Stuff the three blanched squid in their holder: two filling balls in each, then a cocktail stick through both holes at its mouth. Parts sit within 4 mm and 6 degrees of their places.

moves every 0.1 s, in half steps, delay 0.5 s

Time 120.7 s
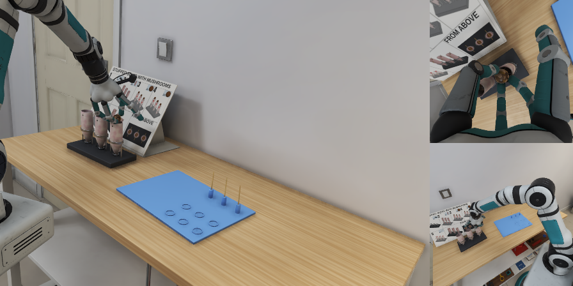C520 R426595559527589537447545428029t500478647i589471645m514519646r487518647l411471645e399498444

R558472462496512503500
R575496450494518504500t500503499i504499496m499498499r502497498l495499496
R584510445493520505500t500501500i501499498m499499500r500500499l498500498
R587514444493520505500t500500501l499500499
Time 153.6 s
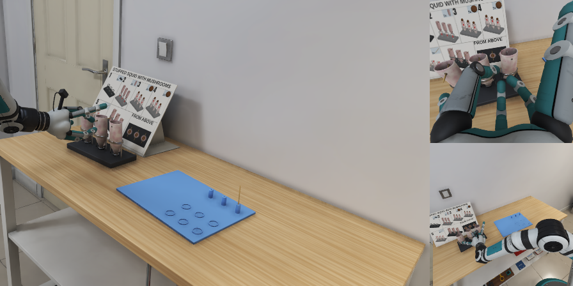C520 R412603546575525562516583447021t500481646i612463630m511515646r489515647l387464629e376525427

R593496440486532520500
R592496442488530521500
R592496442490530522500
R593496445491530523500
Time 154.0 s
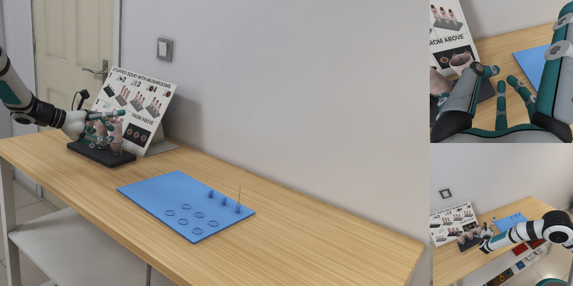C520 R431603532583540539494575434022t500481646i612463630m511516646r489515647l387464629e383520424

R594496447495528524500
R596496448497528525500
R597496449499528526500
R597498449502526528500
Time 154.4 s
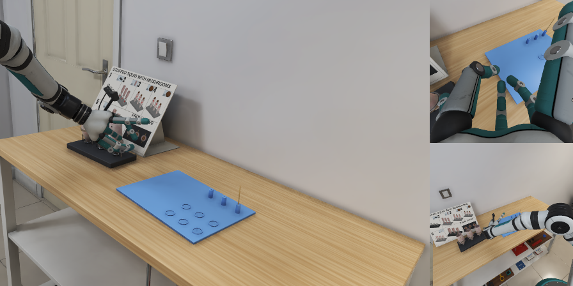C520 R454604517581557512465564432022t500481646i612463630m511516646r489515647l387464629e392517421

R599498450506524529500
R603496452507524528500
R604496454509522527500
R603498456514520527500
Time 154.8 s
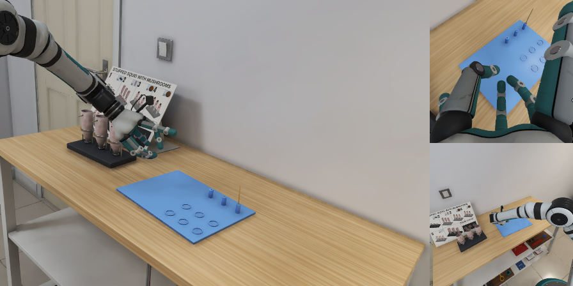C520 R472604507571570496443555439022t500481646i612463630m511516646r489515647l387464629e403518420

R605498457517518524500
R605498457518516522500
R604498459521512521500
R600500461522510519500
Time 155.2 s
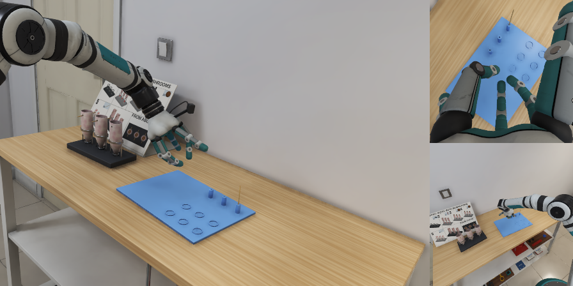C520 R497604496550586489420541456022t500481646i612463630m511516646r489515647l387464629e417521417

R577508468519508516500
R550516479515504514500
R526514488509500509500
R512508493505500504500
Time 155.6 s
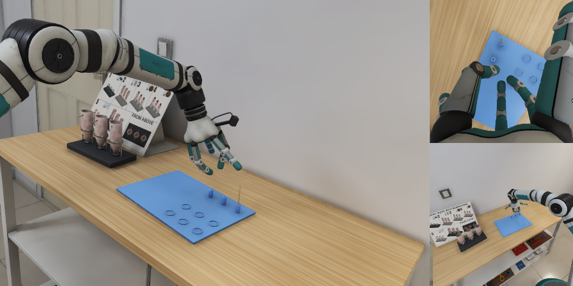C520 R517604489535593496411533469022t500481646i612463630m511516646r489515647l387464629e432527413

R506502496
hold
hold
hold
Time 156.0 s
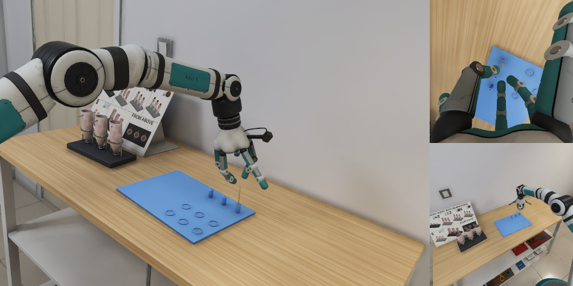C520 R529608485525597505406525476022t500481646i612463630m511516646r489515647l387464629e441534411

hold
hold
R494498499
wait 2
R499498497502500501500
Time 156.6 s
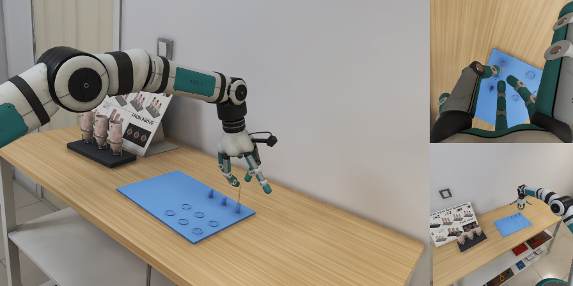C520 R530608484524597506406525476022t500481646i612463630m511516646r489515647l387464629e442535410

hold
Rt500501500m500499500r501498500
R504506502t500505500m498496500r503496500
R509516504r503495500
R507526503t500505500m497496500r503495500
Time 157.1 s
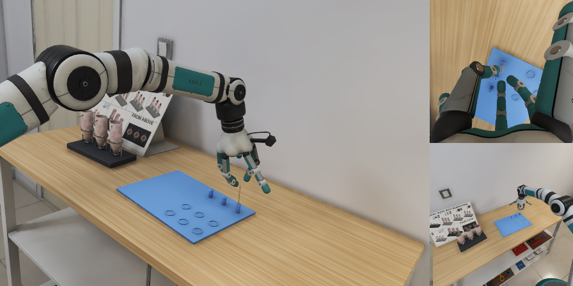C520 R530608484524597506406525476022t500481646i612463630m511516646r489515647l387464629e442534410

R502526501t500505500m497496500r503496500
R498518499m497496500
R497508496t500503499m498498499r502497498l501500501
R499502497t500501500m499499500r501499499
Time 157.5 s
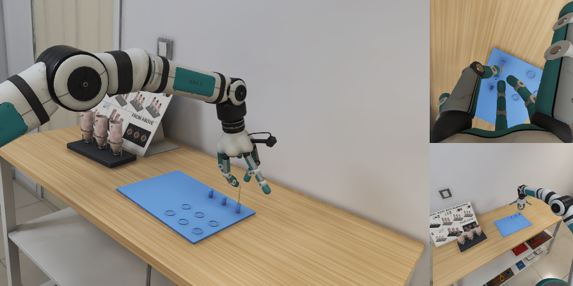C520 R531610485524597506406525476016t500485647i612463630m510513647r491513647l387464629e443537411

R498500499m499498499
Rm499499500r501500500
hold
Rt500504498
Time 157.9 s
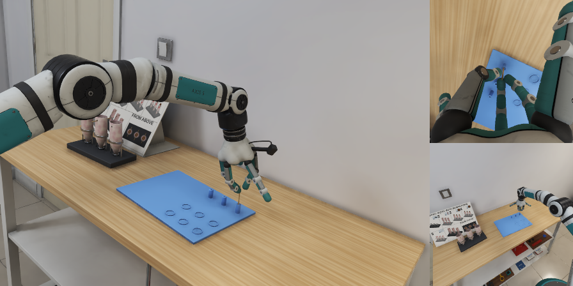C520 R531615485524597506406525476007t500490647i612463630m507510647r493509647l387464629e443538411

hold
Rt500504499
Rt500503499
Rt500503499
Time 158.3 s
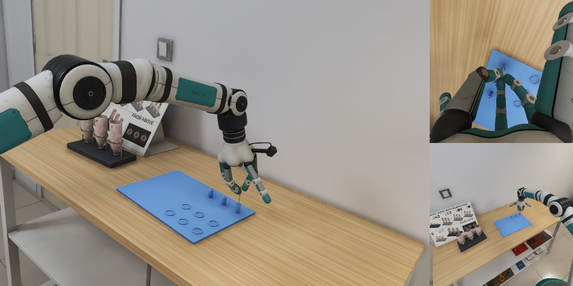C520 R531615485524597506406525476006t500490647i612463630m507509647r493508647l388464630e443538411

Rt500504499
hold
hold
Rt500503498
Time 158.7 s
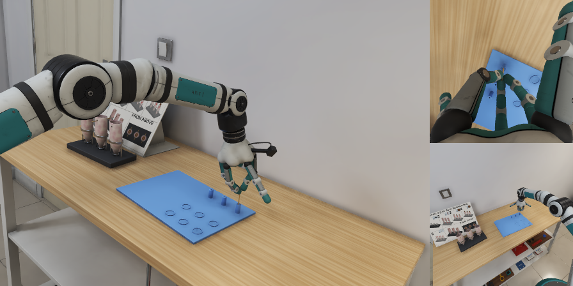C520 R531615485524597506406525476003t500494645i612463630m507509647r493508647l388464630e443538411

Rt500501499
Rt500499500
hold
hold
R498472499t500502498
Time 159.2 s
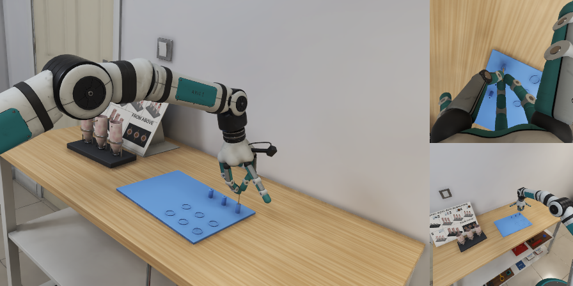C520 R531615485524597506406525476003t500494646i612463630m507509647r493509647l388464630e443538411

R492448503498500499500
R475440510494500495500t500503498
R453454520487498489500t500503498
R431472529479496483500t500503498
R417490536475494477500
R413498538475492473500t500502500
R414498536475490473500t500502500
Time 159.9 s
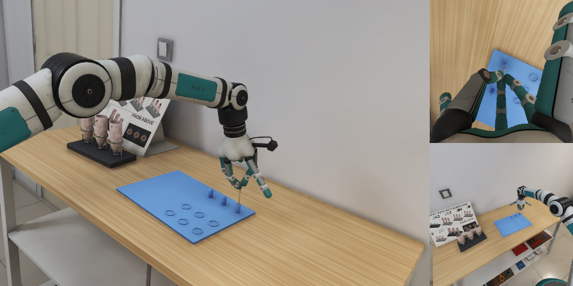C520 R529607486525597504406526476002t500495645i612463630m507509647r493509647l388464630e441536412

R415500535480488473500
R416500533482486472500
R416500531485484471500
R418500532488482470500
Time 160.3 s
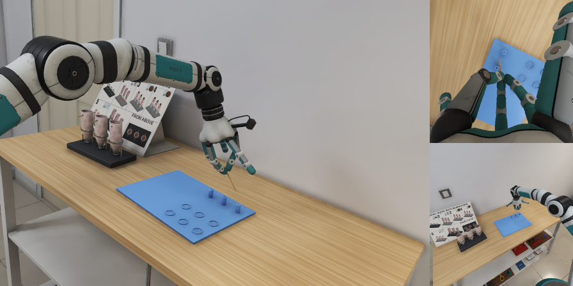C520 R513603493541591490413536467002t500496644i612463629m507509647r493509647l388464630e429529417

R421500531490480471500
R424500530490480471500
R424500530493480472500
R424502528495478473500
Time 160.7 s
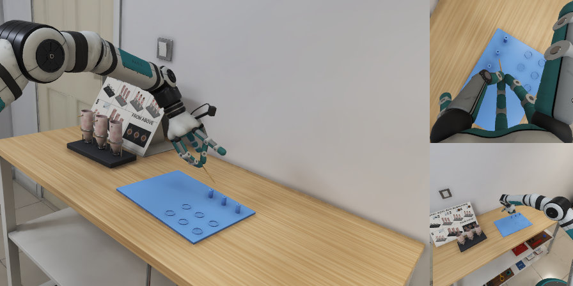C520 R497603500558580484424546454002t500496645i612463629m507509647r493509647l388464630e416525422

R427500527498476472500
R427500527500474473500
R427500527500472476500
R428502525502472477500
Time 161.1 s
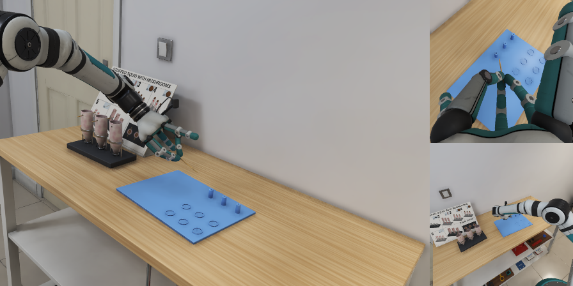C520 R478603508579561490447559439002t500496645i612463629m507509647r493509647l388464630e404523424

R430502526503472479500
R430500526505470480500
R430500526507468481500
R428500525508468484500
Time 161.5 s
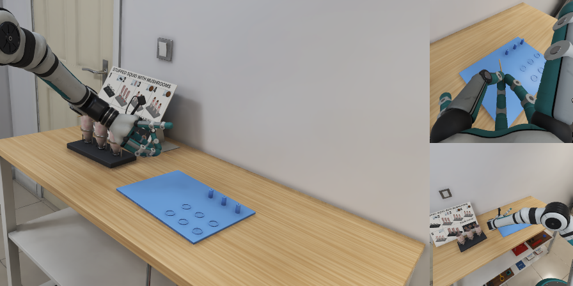C520 R462603515590544507473566430002t500496645i612463629m507509647r493509647l388464630e395521425

R428500525509468486500
R430500526511466487500
R430500526511466490500
R429498528511466492500
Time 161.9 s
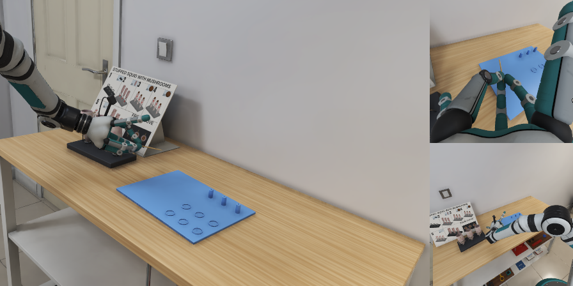C520 R446603522591529529500571430002t500496645i612463629m507509647r493509647l388464630e387520424

R429498528512466493500
R430500526513466495500
R435500524511468496500
R443498522510472498500
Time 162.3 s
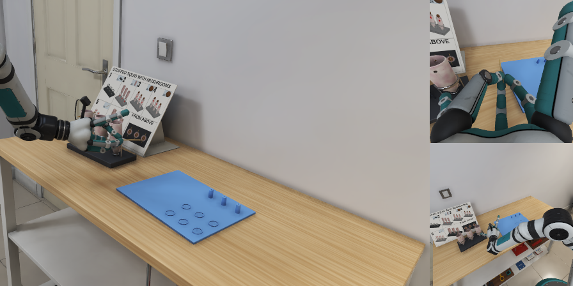C520 R431603528585518550521575437002t500496645i612463629m507509647r493509647l388464630e382520424

R467498513507482499500
hold
R501498498500498500500
hold
